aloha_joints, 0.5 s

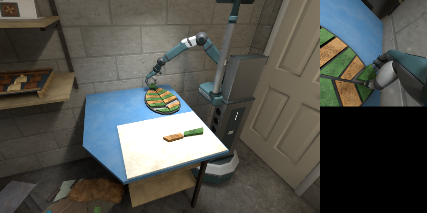R joints -59 39 90 21 -11, 370 544 74, 4 -16 -99, 37 92 -13, 41, tips 15 17 124, 22 75 125, 4 71 125. Torso joints 567. Base. Camera -931 916 711, 79 -28 -54, -32 -95 2
[-1.038, 0.679, 1.573, 0.369, -0.184, 0.43, 0.015, 0.017, 0.124, 0.022, 0.075, 0.125, 0.004, 0.071, 0.125, 0.567, 0.000, 0.000, 0.000]

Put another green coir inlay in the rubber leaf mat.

[-1.030, 0.711, 1.568, 0.343, -0.183, 0.28, 0.016, 0.028, 0.124, 0.021, 0.065, 0.124, 0.004, 0.070, 0.125, 0.567, 0.000, 0.000, 0.000]
